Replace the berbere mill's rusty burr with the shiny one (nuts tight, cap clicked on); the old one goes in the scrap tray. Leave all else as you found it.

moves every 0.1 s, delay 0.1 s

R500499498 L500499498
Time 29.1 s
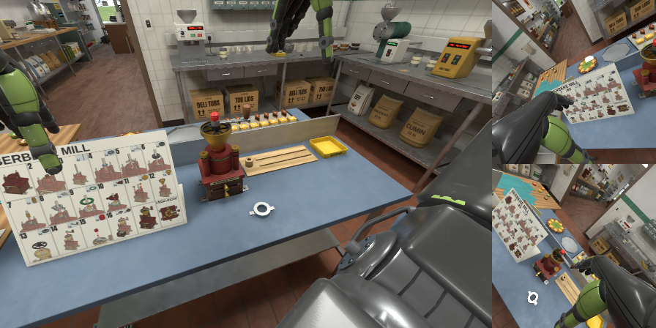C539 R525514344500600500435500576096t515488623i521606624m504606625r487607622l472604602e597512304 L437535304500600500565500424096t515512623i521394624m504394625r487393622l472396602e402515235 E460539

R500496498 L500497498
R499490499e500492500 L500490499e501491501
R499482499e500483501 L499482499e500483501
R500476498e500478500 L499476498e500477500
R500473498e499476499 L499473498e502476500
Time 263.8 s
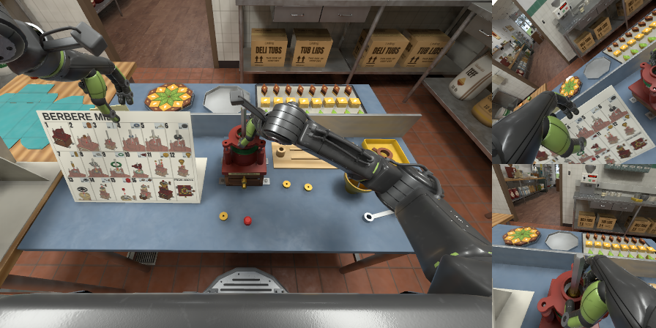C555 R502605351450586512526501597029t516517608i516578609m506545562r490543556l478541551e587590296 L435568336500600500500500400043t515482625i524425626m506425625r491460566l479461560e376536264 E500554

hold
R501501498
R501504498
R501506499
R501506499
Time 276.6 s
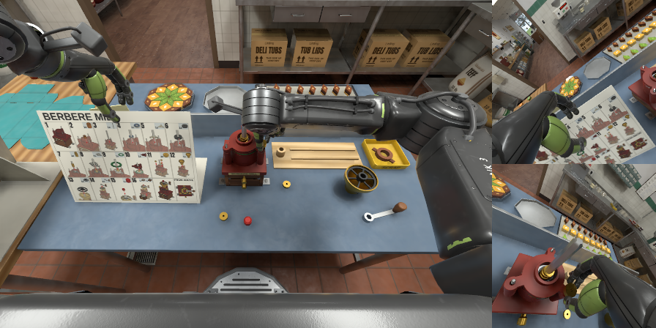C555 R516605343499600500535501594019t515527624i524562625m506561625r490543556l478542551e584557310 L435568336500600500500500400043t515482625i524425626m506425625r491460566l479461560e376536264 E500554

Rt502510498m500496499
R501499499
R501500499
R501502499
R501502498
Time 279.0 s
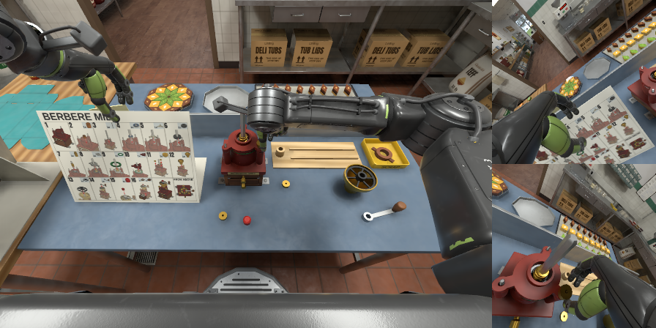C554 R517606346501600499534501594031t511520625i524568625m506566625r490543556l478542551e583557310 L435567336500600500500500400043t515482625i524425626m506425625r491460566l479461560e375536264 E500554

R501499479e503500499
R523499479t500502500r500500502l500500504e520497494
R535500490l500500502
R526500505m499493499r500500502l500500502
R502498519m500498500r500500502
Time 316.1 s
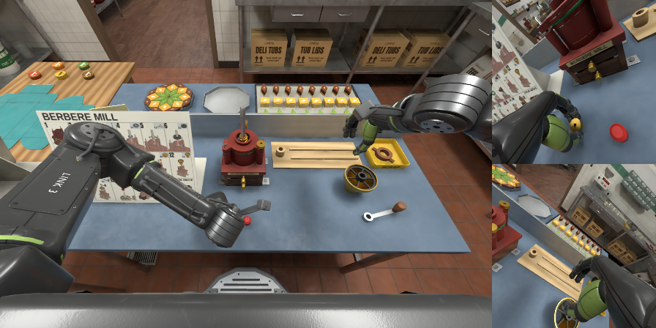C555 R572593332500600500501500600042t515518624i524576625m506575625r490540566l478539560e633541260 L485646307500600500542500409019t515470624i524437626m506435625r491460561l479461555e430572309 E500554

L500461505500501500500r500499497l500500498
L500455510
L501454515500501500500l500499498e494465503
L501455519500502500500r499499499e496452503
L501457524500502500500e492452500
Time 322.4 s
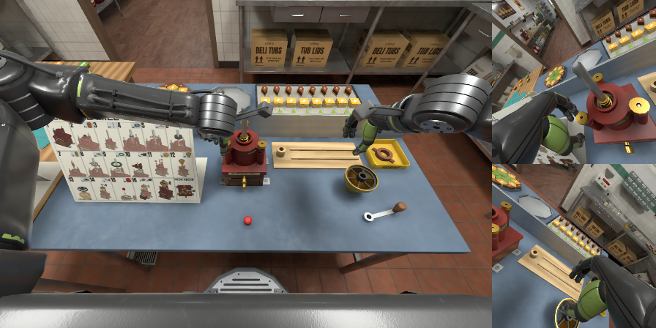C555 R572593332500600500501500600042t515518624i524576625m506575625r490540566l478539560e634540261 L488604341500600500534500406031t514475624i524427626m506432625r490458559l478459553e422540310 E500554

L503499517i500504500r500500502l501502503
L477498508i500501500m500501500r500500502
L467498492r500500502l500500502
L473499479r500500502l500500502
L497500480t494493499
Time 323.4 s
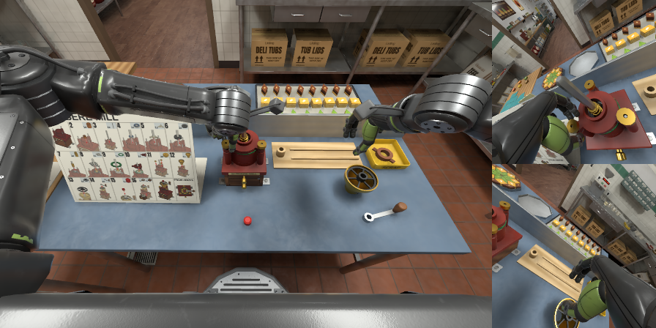C555 R572593332500600500501500600042t515518624i524576625m506575625r490540566l478539560e633540260 L493605345500600500534500406029t515475624i524431625m506430625r490460565l478461559e426540311 E500554

L467499491
L473499479
L497499481t494494500e501497500
L522499490t499498500e525497509
L531499506
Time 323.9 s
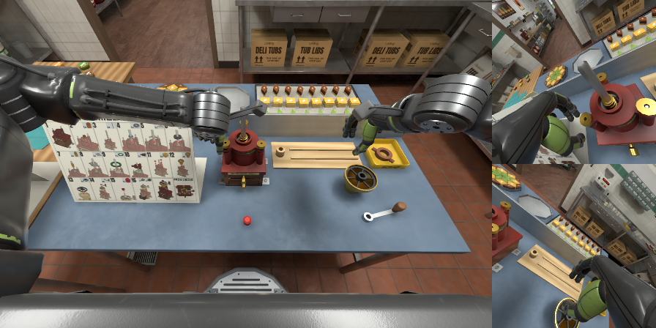C555 R571593332500600500501500600042t515518624i524576625m506575625r490540566l478539560e633540261 L484605341501600500534500406029t515475624i524431625m506431625r490460566l478461559e419540308 E500554

L526500518t501500500
L502499517
L477499508
L468499492
L473499479e479496491
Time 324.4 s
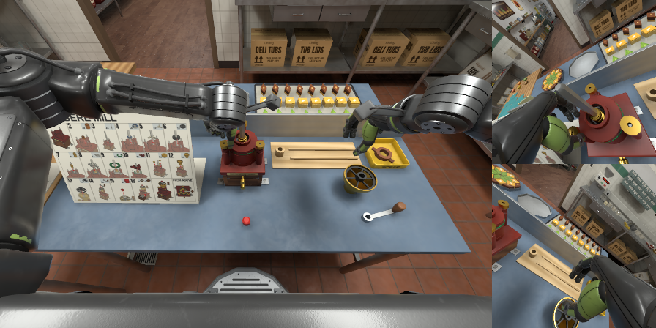C555 R571593332499600500501500600042t515518624i524576625m506575625r490540566l478539560e632540260 L488605347500600500534500406031t519477625i524431625m506431625r490460566l478461559e421541310 E500554

L496499481t493494499
L522499489t498498500
L531500506
L526500518t501500500
L502499517
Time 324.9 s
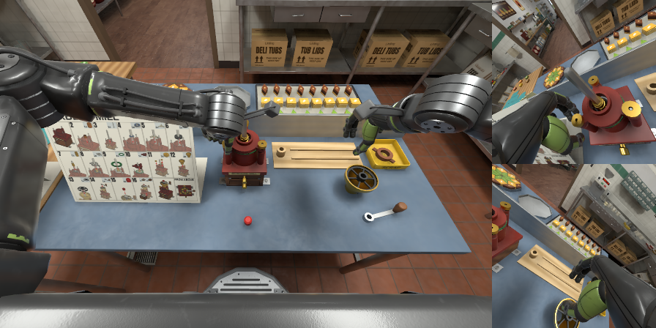C555 R572593332500600500501500600042t515518624i524576625m506575625r490540566l478539560e633540260 L490605342500600500534500406031t514475625i524428626m506429626r490460566l478461559e425540310 E500554

L477498508
L468499492e473496490
L473499479
L496499481t494494499
L522500490t499498500
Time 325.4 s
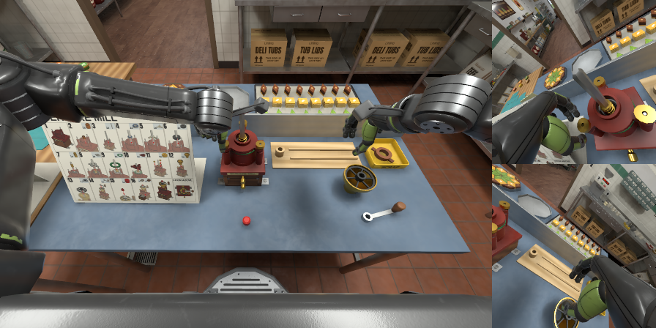C555 R571593332500600500501500600042t515518624i524576625m506575625r490540566l478539560e632540261 L483605343500600500534500406030t516477625i524431625m506431625r490460566l478461559e417540308 E500554

L532500506
L526500518
L502499517
L477498508e480496493
L468498492
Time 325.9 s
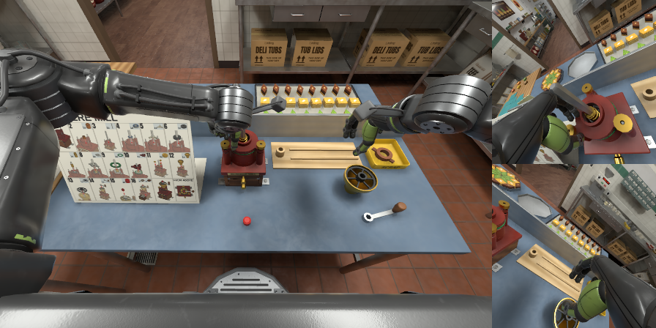C555 R571593332499600500501500600042t515518624i524576625m506575625r490540566l478539560e632540260 L491605346500600500534500406029t515475625i524431625m506431625r490460566l478461559e425541311 E500554

L473499479
L496500481t494494498
L522500490t498498499
L531499506t499500500
L526499518t501501500
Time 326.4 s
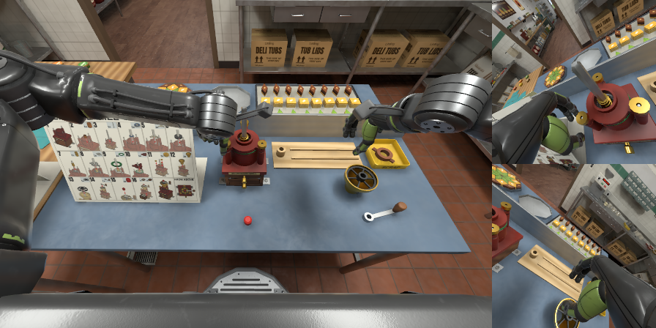C555 R572592332500600500501500600042t515518624i524576625m506575625r490540566l478539560e634540261 L488605341500600500534500406030t514475624i524427626m506431625r490460566l478461559e422540310 E500554

L503499517e504498501
L477499508
L467498492
L473500479t496497500
L497500481t494493499
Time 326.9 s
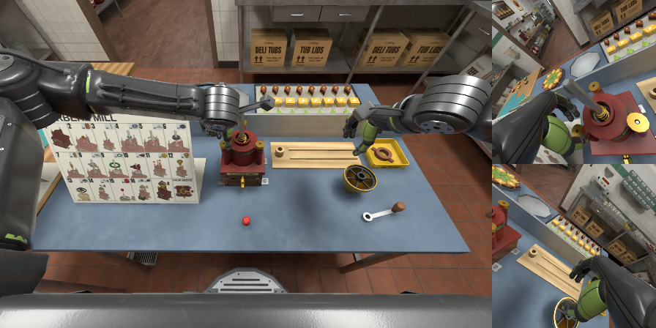C555 R571593332500600500501500600042t515518624i524576625m506575625r490540566l478539560e632540260 L485605345500600500534500406035t520481625i524431625m506431625r490460566l478461559e419540309 E500554

L522500489t498498500
L531499506e532499511
L528499518t501500500
L518499514t501500500
L505499504
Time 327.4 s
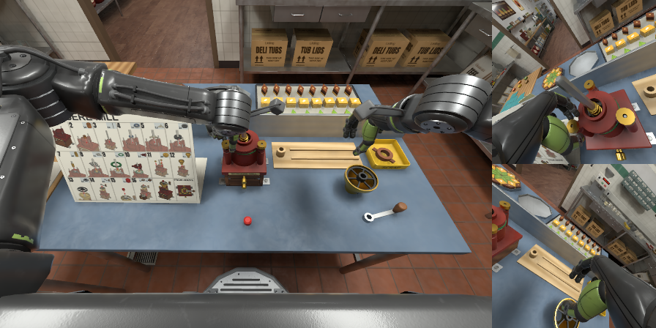C555 R572593332500600500501500600042t515518624i524576625m506575625r490540566l478539560e633540260 L493605345500600500534500406030t514475624i524431625m506430625r490460566l478461559e427540311 E500554

hold
hold
L486499503
L472499504
L468499491
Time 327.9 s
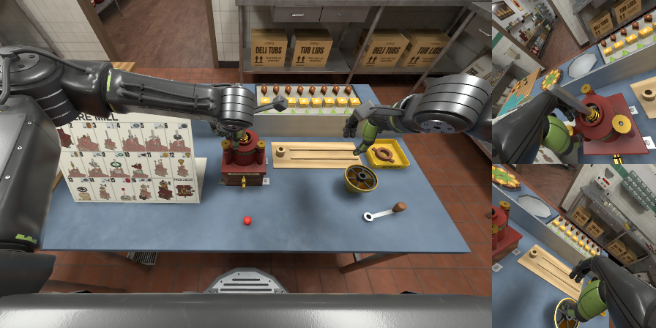C555 R571593332500600500501500600042t515518624i524576625m506575625r490540566l478539560e633540260 L492605347500600500534500406029t515475624i524431625m506431625r490460566l478461559e426541311 E500554

L474499479t495497500
L496499480t493494499e498496499
L520499489t498498500
L530499506
L526500518t501500500
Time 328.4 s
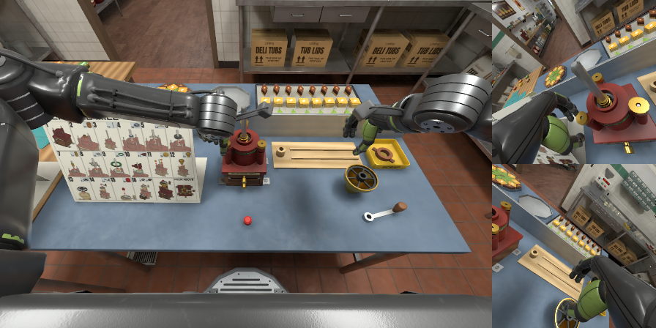C555 R572592332500600500501500600042t515518624i524576625m506575625r490540566l478539560e633540261 L487605341500600501534500406031t514475624i524427626m506431625r490460566l478461559e422540310 E500554

L503499517
L477499509
L467499492e473498490
L472499478e479496491
L496499480t494493499
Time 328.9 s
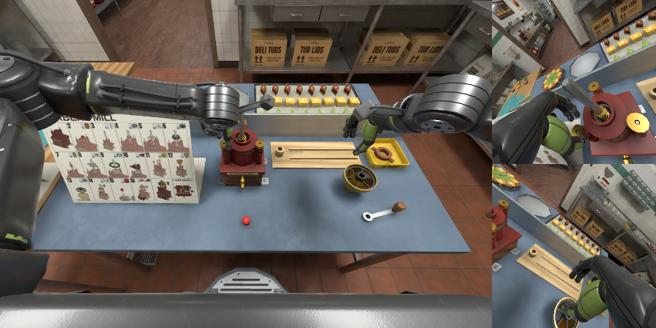C555 R571593332499600500501500600042t515518624i524576625m506575625r490540566l478539560e632540260 L485605345500600500534500406034t520481625i524431625m506431625r490460566l478461559e419541309 E500554

L522500490t498498500
L532500507t500499500
L526500518t501501500
L502499517
L477498508e480496493
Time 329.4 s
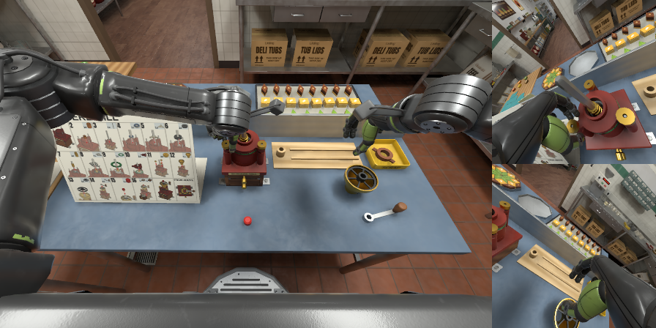C555 R572593332500600500501500600042t515518624i524576625m506575625r490540566l478539560e633540260 L493605345500600500534500406029t515475624i524431625m506430625r490460566l478461559e426541311 E500554

L468498491
L473499479t496497499
L497499481t494493499
L522500490t498498500
L531500506
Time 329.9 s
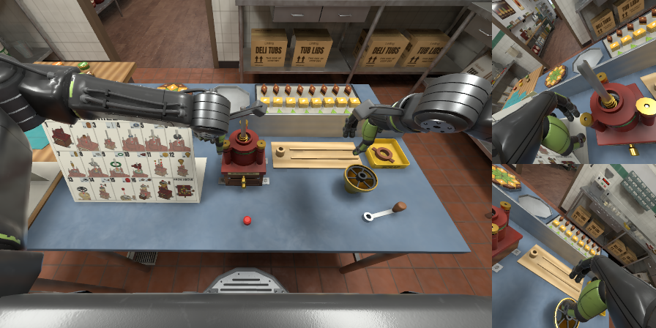C555 R571592332500600500501500600042t515518624i524576625m506575625r490540566l478539560e633540261 L484605341500600500534500406029t515476624i524431625m506431625r490460566l478461559e419540308 E500554

L526500518t501501500
L503499517e504498501
L477498508
L467498492
L473500479t496497500
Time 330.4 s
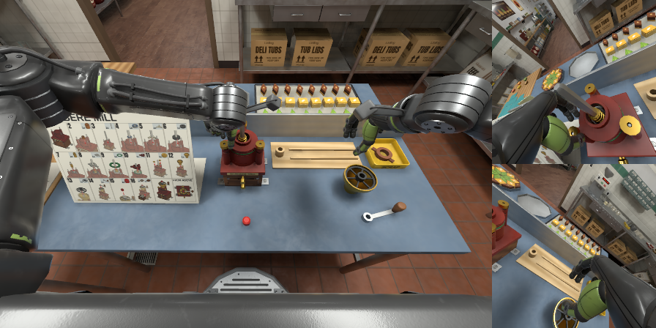C555 R571593332499600500501500600042t515518624i524576625m506575625r490540566l478539560e632540260 L488605347500600500534500406032t519478625i524431625m506431625r490460566l478461559e422540310 E500554

L497500481t494493499
L522499489t498498500
L531499506
L526500518t501500500e525499508
L503499517
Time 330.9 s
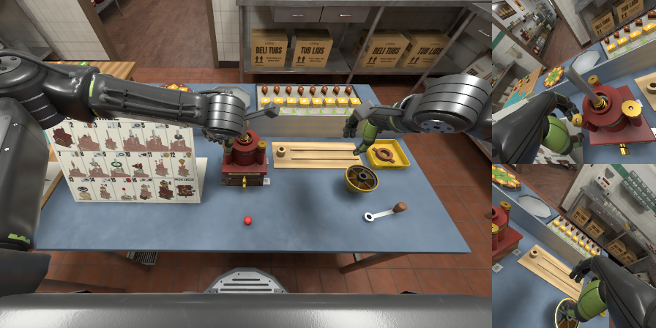C555 R572593332500600500501500600042t515518624i524576625m506575625r490540566l478539560e633540260 L490605342500600500534500406031t514475624i524428626m506429626r490460566l478461559e425541311 E500554

L477498509
L467499492
L473499479t496498500
L496500481t493494499
L522500489t498498500
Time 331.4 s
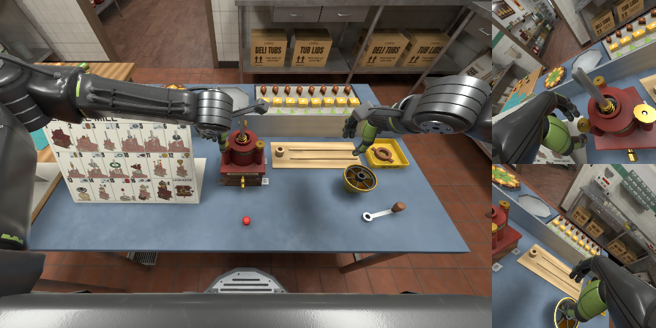C555 R571593332500600500501500600042t515518624i524576625m506575625r490540566l478539560e632540261 L483605343500600500534500406030t516477625i524431625m506431625r490460566l478461559e417541308 E500554

L531500506e531499511
L526499518t501500500
L503498517
L477498508
L467499492
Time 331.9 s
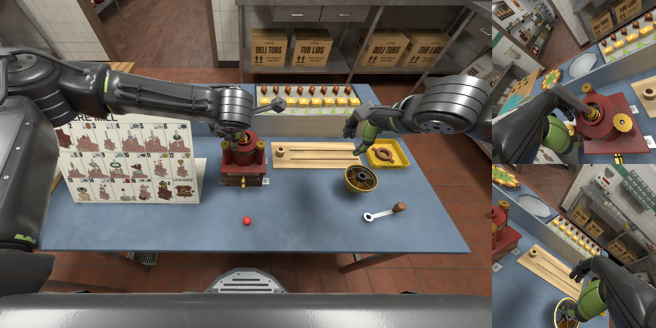C555 R571593332499600500501500600042t515518624i524576625m506575625r490540566l478539560e632540260 L491606346500600500534500406029t515475624i524431625m506431625r490460566l478461559e425541311 E500554

L473499479
L496499481t493494499
L522500490t498498500e525498509
L532500506
L527499518t501500500
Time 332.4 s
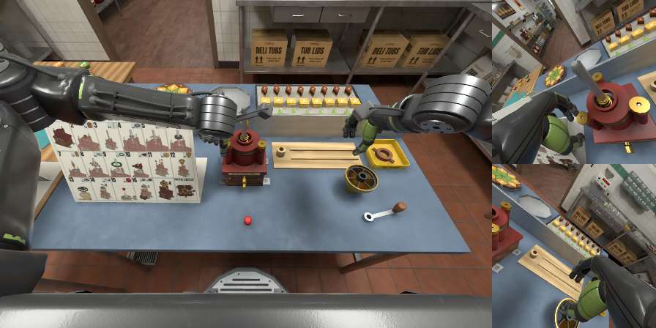C555 R572593332500600500501500600042t515518624i524576625m506575625r490540566l478539560e634540261 L487605341500600500534500406031t514475624i523427626m506431625r490460566l478461559e422541310 E500554

L502499517
L476499509
L467499492
L473499479e478496491
L497499481t493494499
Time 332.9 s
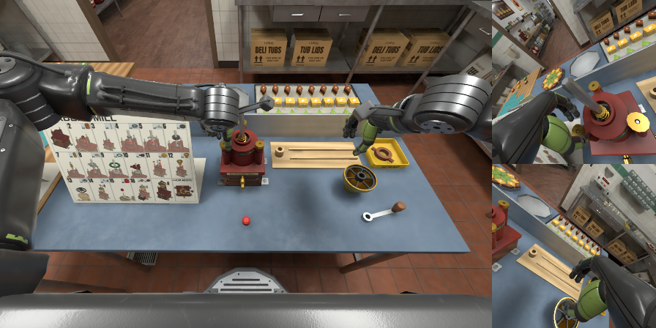C555 R571593332499600500501500600042t515518624i524576625m506575625r490540566l478539560e632540260 L485605345500600500534500406034t520481625i524431625m506431625r490460566l478461559e418541309 E500554

L522499489t498498500
L531500506
L529500518t501500500
L518498514
hold
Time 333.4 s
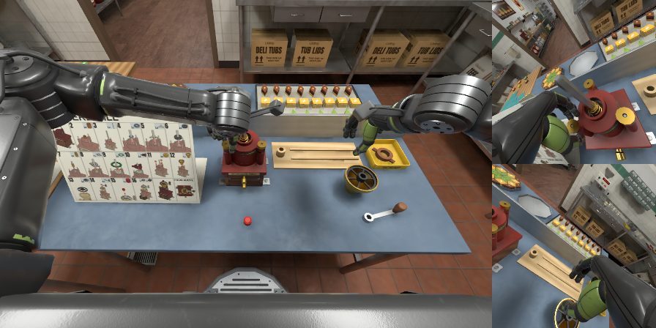C555 R572593332500600500501500600042t515518624i524576625m506575625r490540566l478539560e633540260 L493606345500600500534500406029t514475625i524431625m506430625r490460566l478461559e427542311 E500554

L500498499
hold
L498499500
L486499503
L472499503e477497492
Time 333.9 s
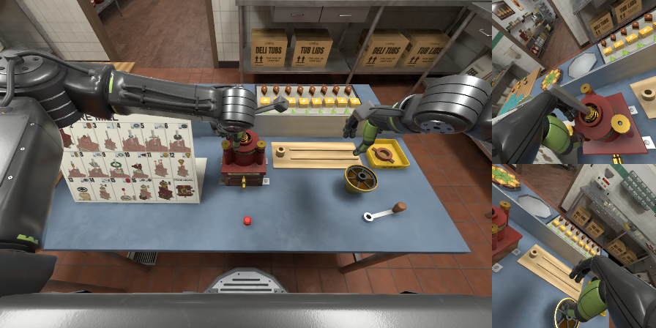C555 R572593332500600500501500600042t515518624i524576625m506575625r490540566l478539560e633540260 L494606346500600500534500406029t515475624i524431625m506431625r490460566l478461559e428542312 E500554

L468499491
L474499479
L495499480t491494499
L520499489t498498499
L530500506
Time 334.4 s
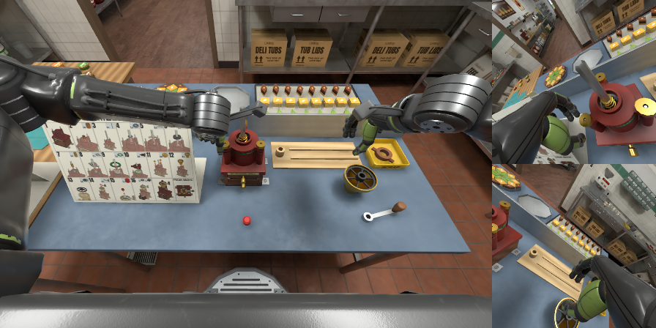C555 R571593332500600500501500600042t515518624i524576625m506575625r490540566l478539560e633540261 L484605341500600500534500406029t515476624i524431625m506431625r490460566l478461559e418541308 E500554

L527500519t501500500e525499508
L503499517
L478498508
L468498492
L472499479
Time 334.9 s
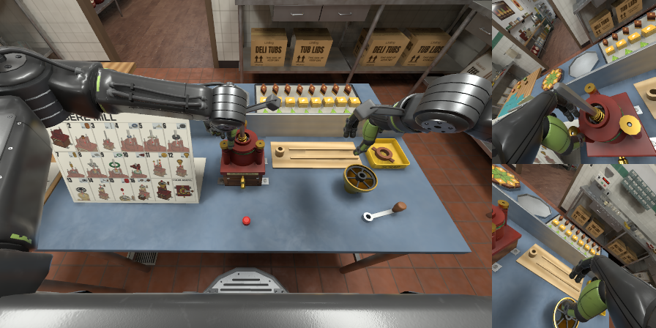C555 R571593332499600500501500600042t515518624i524576625m506575625r490540566l478539560e631540260 L488605347500600500534500406031t519478625i524431625m506431625r490460566l478461559e422540310 E500554

L496500480t494494499
L521500489t498498500
L528500505e527498510
L521499515
L504498508t501500500i500505499
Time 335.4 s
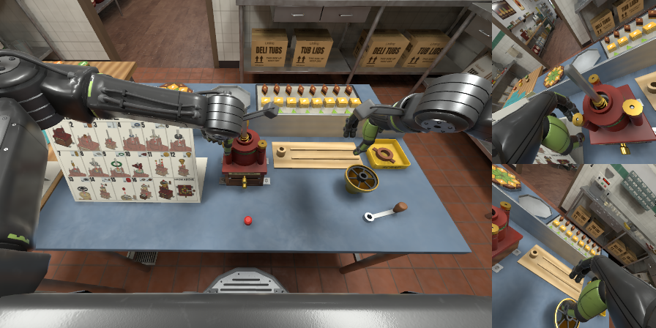C555 R572593332500600500501500600042t515518624i524576625m506575625r490540566l478539560e633540260 L490605342500600500534500406031t514475624i524427626m506430625r490460566l478461559e424541310 E500554

L489499497i500501500
L487499495
L493499497
hold
hold
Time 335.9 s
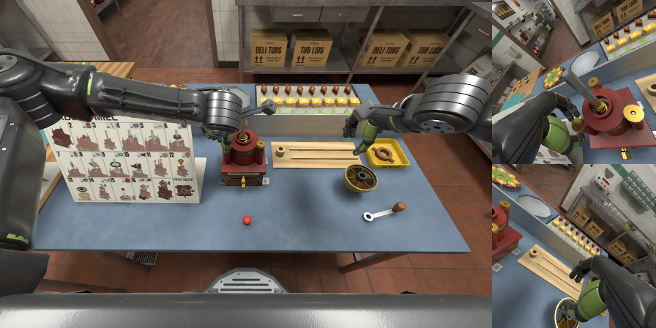C555 R571593332500600500501500600042t515518624i524576625m506575625r490540566l478539560e633540261 L488605344500600500534500406028t515475624i524432625m506431625r490460566l478461559e422541310 E500554

hold
hold
L498499499t500495500i500505500m500505500
L498500500
Li500505500m500505500
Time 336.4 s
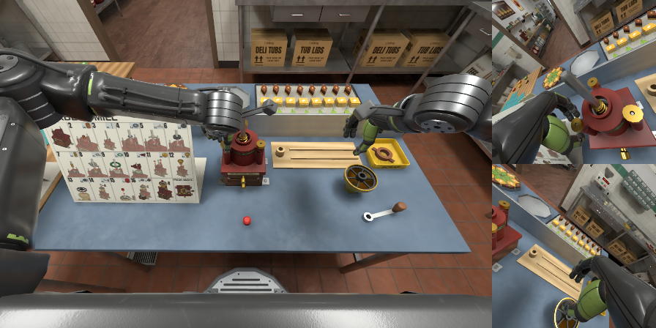C555 R571593332500600500501500600042t515518624i524576625m506575625r490540566l478539560e632540260 L488605343500600500534500406027t515474624i524432625m506432625r490460566l478461559e422541310 E500554

Lt499500500i499500500m500505500
Lm500505500
L499500499500501500500t501492498i499505499m500503499
L499500498500507500500t503476492i499513496m499509495r500500497l501500498
L499499498500513500500t503473491i499513496m499510495
L499499498500516500500t502472489i498514495m499512494r500500497l501499497
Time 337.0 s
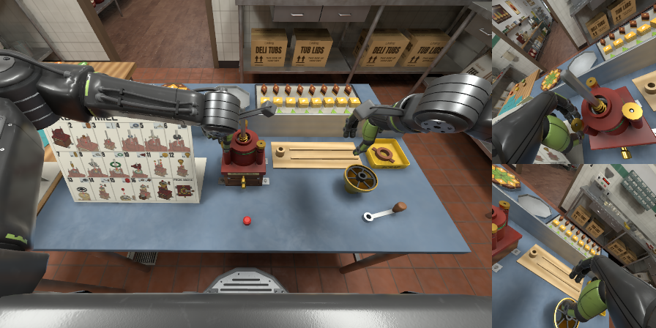C555 R571593332500600500501500600042t515518624i524576625m506575625r490540566l478539560e632540260 L488606344500600500527500404019t516471624i524436625m506438625r490460565l479461558e421541309 E500554

L499499499500516500500t502469487i497516494m500513494r500500497l501500497
L499499499500515500500t501466485i497519493m500514493r500500497
L499499499500513500500t501463483i497521492m500516492r500500497l500500498
L499499499500508499500t501462481i497522491m500517491r500500497l500500498
Ll500500498
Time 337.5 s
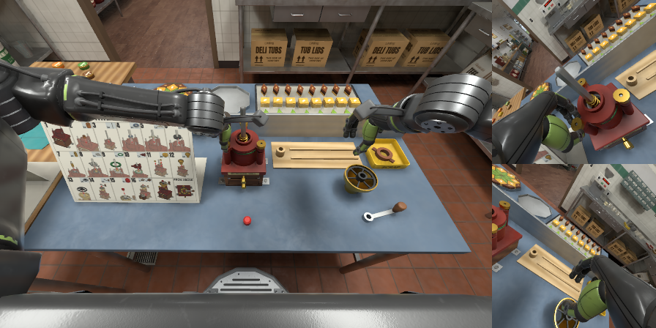C555 R572593332500600500501500600042t515518624i524576625m506575625r490540566l478539560e633540260 L488606344499600500501500400017t518469624i524436625m505439624r490460560l479461555e414541307 E500554

L499499499500501500500r500499497l500499498
hold
hold
Rt500501500 Lt499470487i497517494m499513494
Rt500508499i500497500m500497499r500500499l501500499 Lt499489497i499506498m500505498
Rt500502500i500498500m500498500r499500500l501500500 Lt500501500i500499500m500499500r500500501
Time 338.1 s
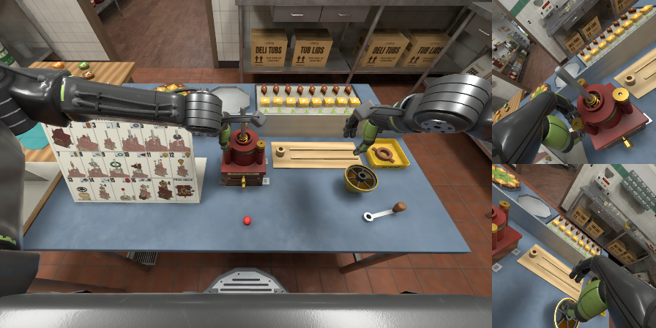C555 R572593332500600500501500600042t515519624i524576625m506575625r490540566l478539560e633540260 L488606344499600500500500400017t518469624i523435625m506439624r490459557l479459552e413541306 E500554

Rt500509499i500496500m500496499r500500499l500500499 Lt500503500i500497500m501497500
Rt500498500i500499500m500500501r500500501l500500501 Lt500505500i500495500m500495500
Rl500500501 Lt498513500i500488500m500487500r500501504l500501502
Ri500501500l501500500 Lt498511500i500490500m500486500l500501505
Lt498507500i500495500m500491500l500501505
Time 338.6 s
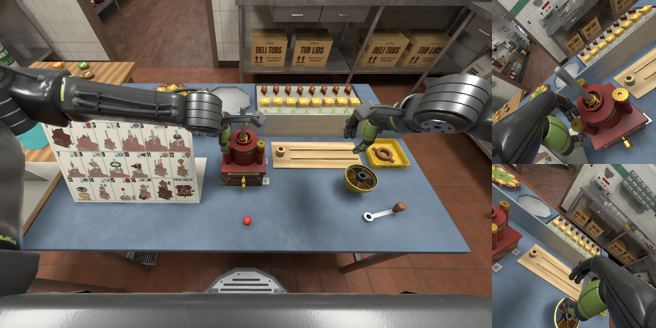C555 R572593332500600500501500600036t515522624i524572625m506573626r490540566l479539560e633540260 L488606344499600500500500400036t517479624i524426626m506429625r491460560l479460553e413541306 E500554

Rl500500499 L499499499t498501500m500498500r500500502
Li500502500r500500502l500500502
Ll500500502
Lr499500502
L499497499r499500502
L499489499e500491499
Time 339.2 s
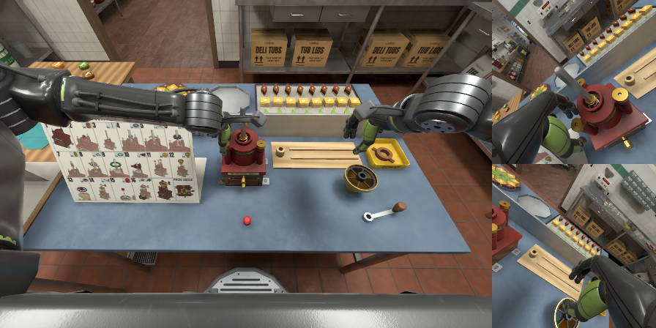C555 R572593332500600500501500600037t515521624i524573625m506574626r490540567l479539559e633540260 L488606344499600500500500400043t515482624i524425626m506424625r490460564l478461559e413541306 E500554

R496499499 L499479499r500500502e500485498
R481498502500502500500 L498470498
R464496505500505500500 L496465498
R452495508500507500500 L488461496
R448496509500508500500 L479459494
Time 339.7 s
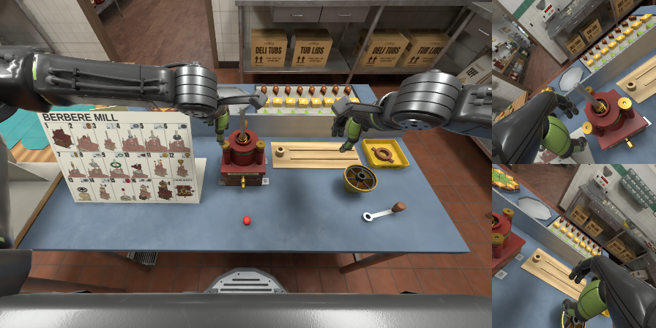C555 R561592334499600500506500600037t515521624i524573625m506574626r490540567l479539559e628537269 L487592343499600500500500400043t515482624i524425626m506424625r490460566l478461559e412534305 E500554

R448497508501509500500e457484551 L471462491
R448498507501510500500e451485548 L466466489e470487474
R449499507500510500500e447489544 L462471489e467491471
R449500507500510500500e445494539 L458476490500500500500e466498469
R450505508500509500500e444499534 L456481490e466504466
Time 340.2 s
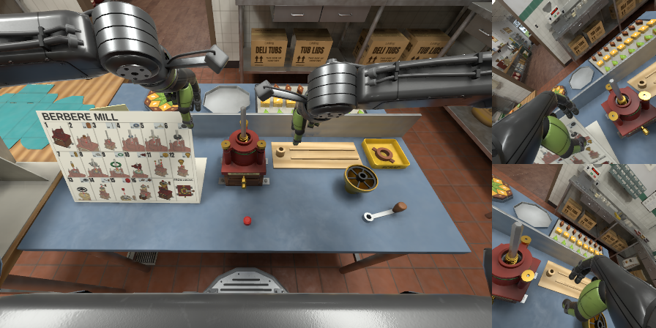C555 R534592339500600500523500597037t515521624i524573625m506574626r490540567l479539559e605529296 L470574339500600500499500400043t515482624i524425626m506424625r490460566l478461559e398527292 E500554

R453510508500508500500e447504527 L455485490e468508465
R466518505500506500500e460510519 L454489491500500500500e470511463
R481525502501504500500e474515513 L455492491
R493526500e486516508 L458495492
R500521499e495512504 L464498493
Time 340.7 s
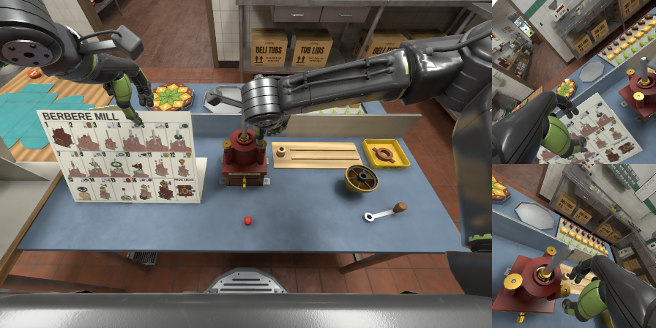C555 R516601342500600500535500594037t515521624i524573625m506574626r490540567l479539559e582532309 L445568334500600500500500400043t515482624i524425626m506424625r490460566l478461559e381531272 E500554

R503512499 L479499495
L494499498
hold
R501499500
hold
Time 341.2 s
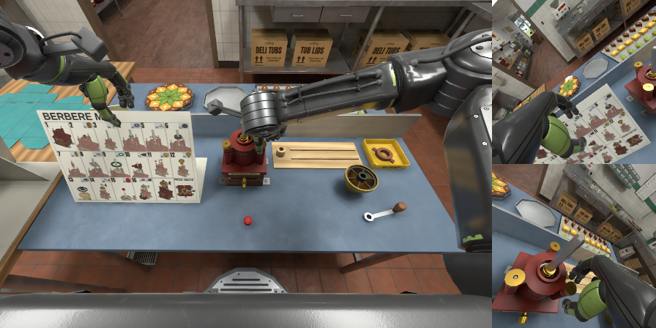C555 R516606342500600500535500594037t515521624i524573625m506574626r490540567l479539559e580535310 L437568333500600500499500400043t515482624i524425626m506424625r490460566l478461559e376535263 E500554

hold
L502498498
R502499499 L503498499
hold
L502499499
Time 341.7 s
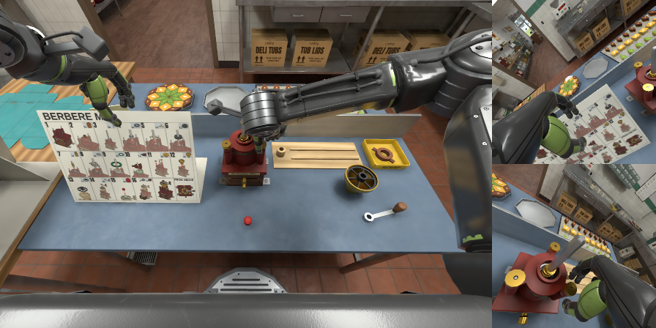C555 R516606342500600500535500594037t515521624i524573625m506574626r490540567l479539559e580535310 L437568333500600500500500400043t515482624i524425626m506424625r490460566l478461559e376535264 E500554

hold
hold
Rt500504500i500498500m500497499r500500499
R499499499t502521495i499490498m500489496r500500497l500500499
R490499503t500507499i500496499m500495498r500500499l501500500
R482499506t502523493i499488497m500488496r500501498l500500498
